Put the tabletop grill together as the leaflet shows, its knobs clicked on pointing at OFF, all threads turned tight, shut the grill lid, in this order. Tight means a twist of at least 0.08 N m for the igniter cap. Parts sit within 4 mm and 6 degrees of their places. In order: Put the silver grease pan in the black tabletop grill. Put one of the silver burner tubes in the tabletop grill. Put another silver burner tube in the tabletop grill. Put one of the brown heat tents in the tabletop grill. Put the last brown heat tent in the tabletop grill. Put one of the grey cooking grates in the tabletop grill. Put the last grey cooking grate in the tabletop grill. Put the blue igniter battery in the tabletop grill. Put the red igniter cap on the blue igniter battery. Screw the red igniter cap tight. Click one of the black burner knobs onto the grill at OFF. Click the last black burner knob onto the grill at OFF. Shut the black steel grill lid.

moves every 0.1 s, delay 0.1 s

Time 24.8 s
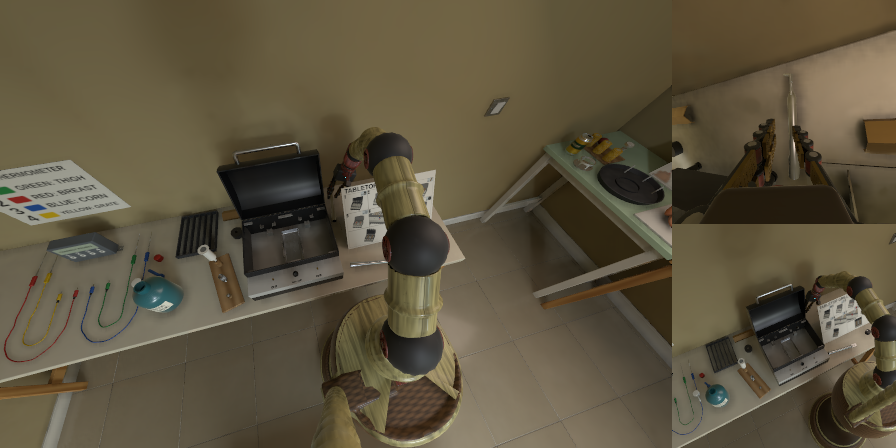C557 R493717434464593496593536510027e530588354

R499526499
R499530498500499499500
R499521500
R500511498500500500500
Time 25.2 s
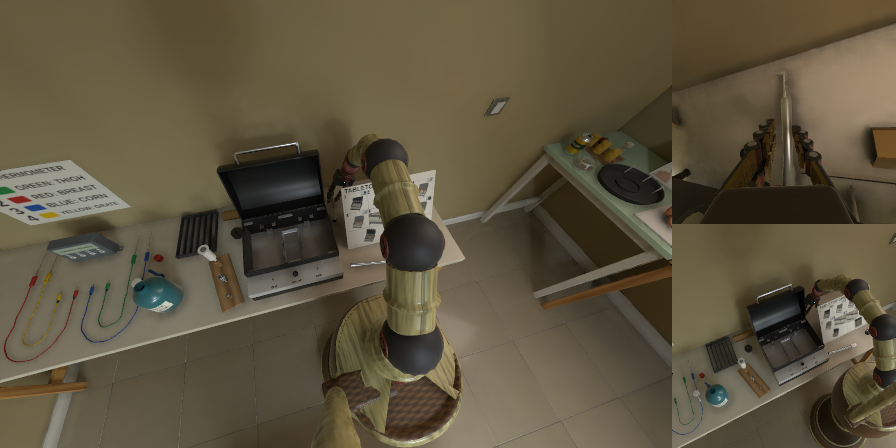C557 R493727434465594496593535511027e529594356

hold
hold
R500498499500500500473
hold
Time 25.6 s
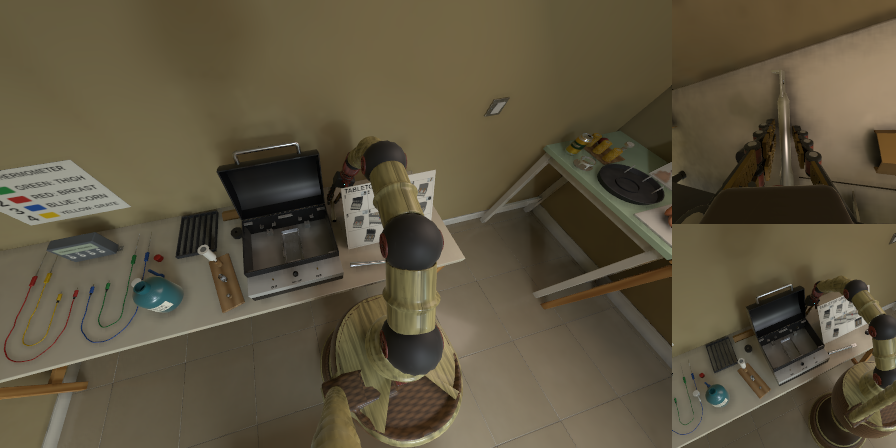C557 R493729434465593496593536511027e529596357

hold
hold
hold
hold
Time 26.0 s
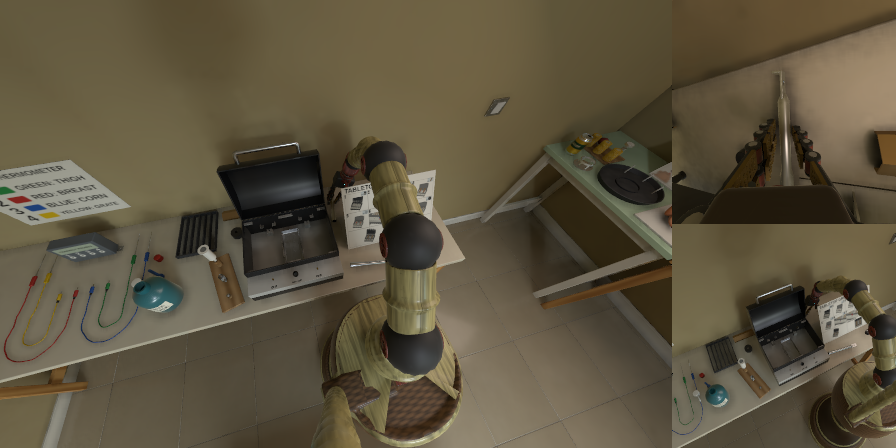C557 R493729434465593495593536511023e529596357

hold
hold
hold
hold
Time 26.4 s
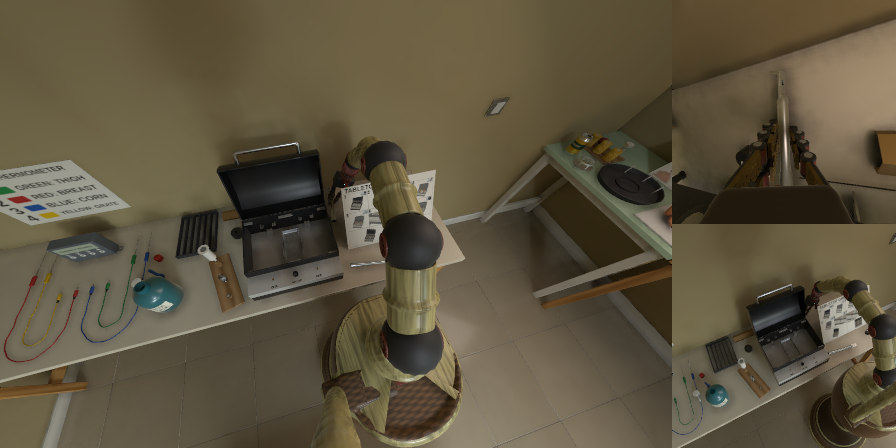C557 R493729434465593495593536511017e529596357

R501489499
R501478499
R500463499
R500454498
R500445498
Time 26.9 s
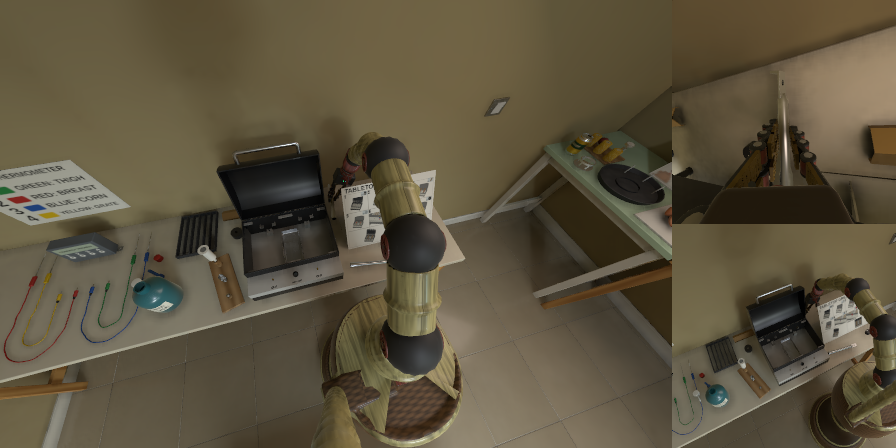C557 R493722434465593496593536511017e529590354

R501441498
R501439497498502499500
R502440495497504499500
R504440491495506498500
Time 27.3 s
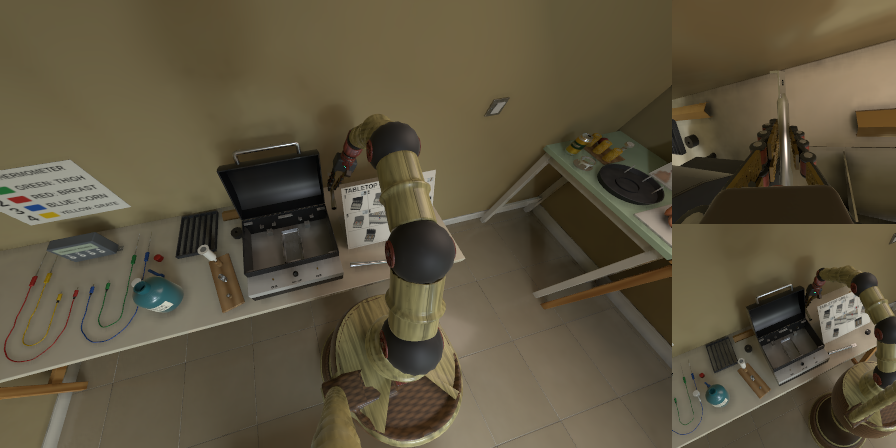C557 R493699434465594496593535509017e530576348

R506440487493509497500
R509443481490515496500
R511446475488520494500
R516450469486523492500
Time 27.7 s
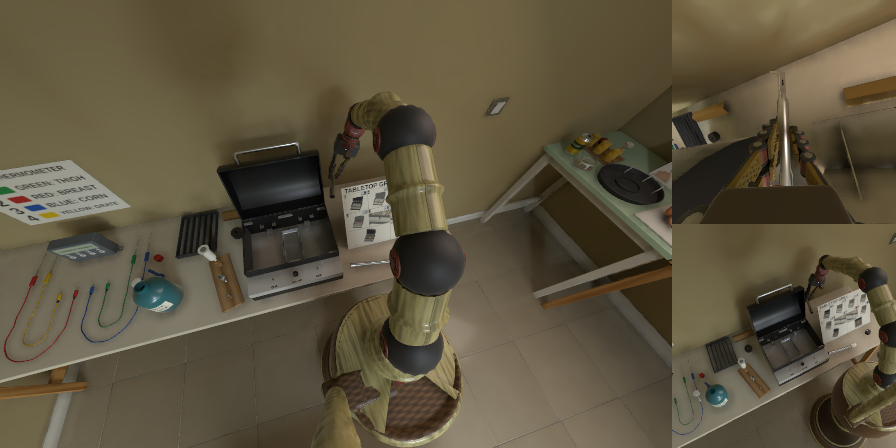C557 R496675429468594493595532493017e531563339

R521453466485524491500
R528459464485524490500
R534465464485523489500
R540473463486521489500
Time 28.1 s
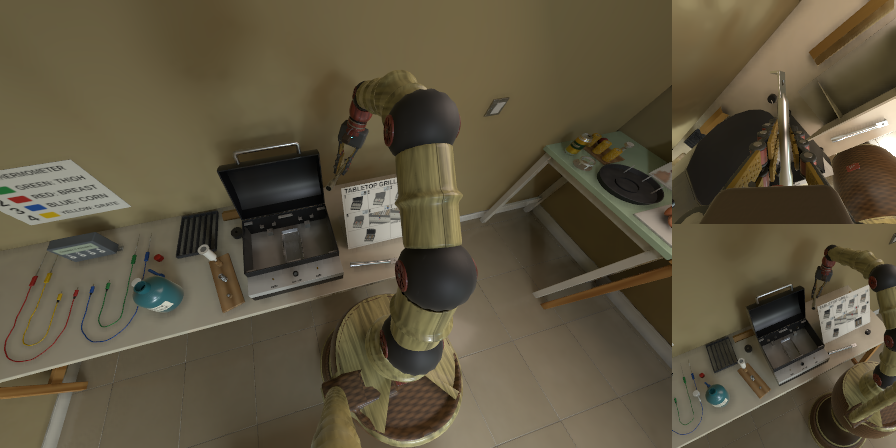C557 R504656416476596485589516457017e533551328

R544481464488518490500
R549489466490514491500
R551496468491510492500
R553503470492507492500
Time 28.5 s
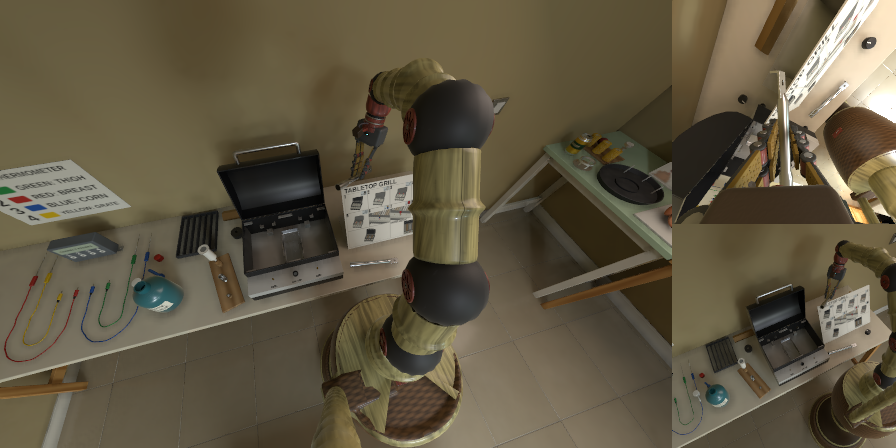C557 R522648402483595475575496434017e538544320

R553509473493505493500
R553514475494503494500
R553516476495501495500
R553518476495501495500
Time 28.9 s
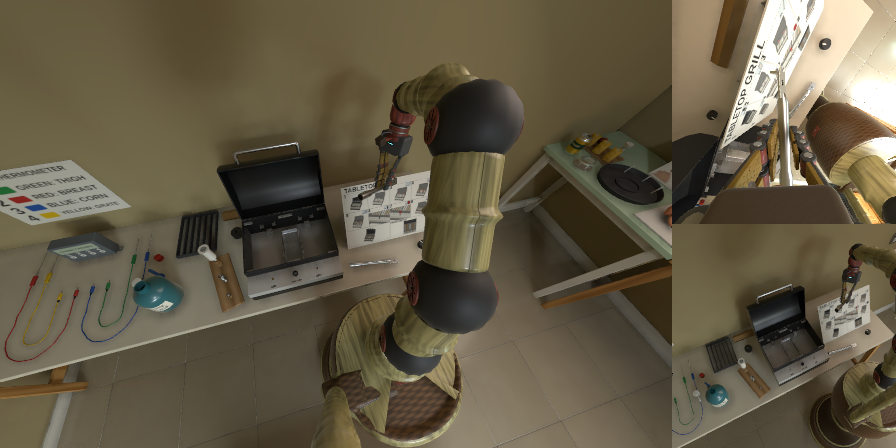C557 R543652391489594468568483429017e544543318

R552518476495502494500
R551519476495502494500
R551520476495503493500
R551520476494505492500
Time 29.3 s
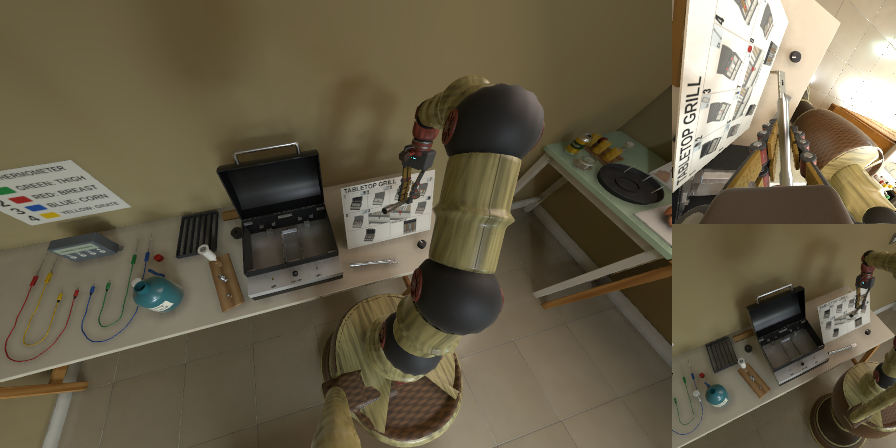C557 R565660382495592462565474428017e551545318

R551520476493506490500
R551521476493507489500
R550522476493509487500
R549522475493512484500
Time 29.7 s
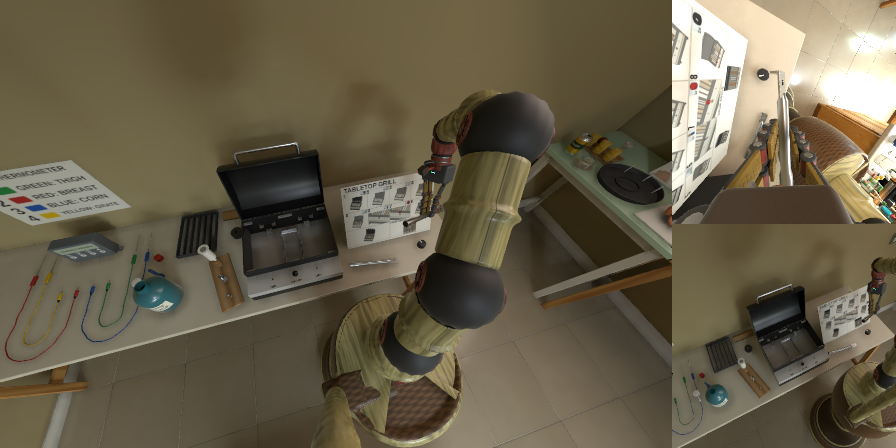C557 R586669373502589454554460426017e559549321

R547525475492514481500
R538535480493513483500
R527546485495510486500
R516553491497506490500
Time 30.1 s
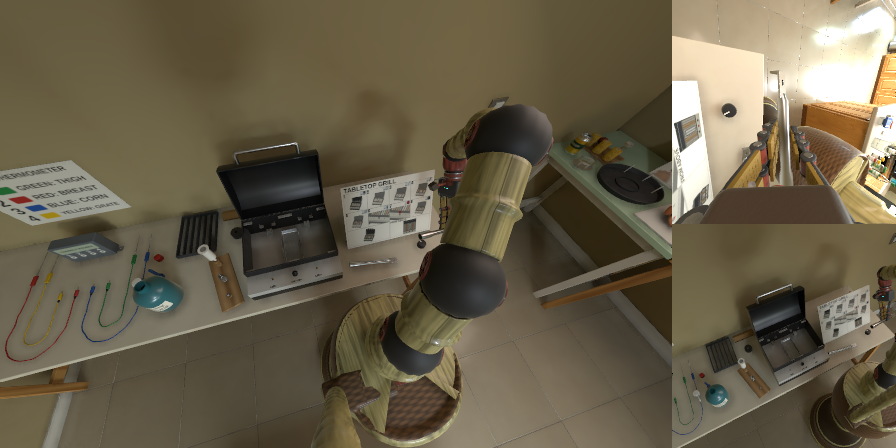C557 R605681364511582444529443423017e566557328

R508556494499503494500
R503556496
R501553497501500499500
R500545498
